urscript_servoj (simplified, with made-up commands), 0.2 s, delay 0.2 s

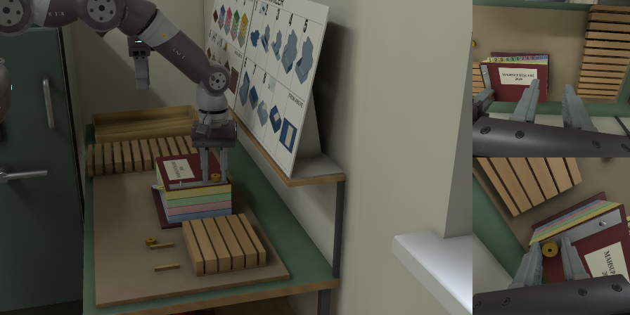R joints -6 67 13 54 0 47 -69, 587 -133 883, -1 -1 -100, -97 25 1, 31. L joints -16 25 16 96 0 43 9, 455 74 1055, 0 0 -100, 13 99 0, 36. Torso joints 788. Base. Camera 374 -1288 1391, 21 91 -37, 97 -23 -2
right: servoj([-0.1084, 1.1681, 0.2207, 0.9360, -0.0073, 0.8240, -1.2076])
right: rq_move(171)
left: servoj([-0.2829, 0.4324, 0.2838, 1.6671, 0.0010, 0.7561, 0.1513])
left: rq_move(157)
set_torso([0.788])
set_base([0.000, 0.000, 0.0000])

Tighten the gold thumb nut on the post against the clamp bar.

right: servoj([-0.1074, 1.1694, 0.2223, 0.9310, -0.0068, 0.8273, -2.1579])
set_base([0.000, 0.000, -0.0002])
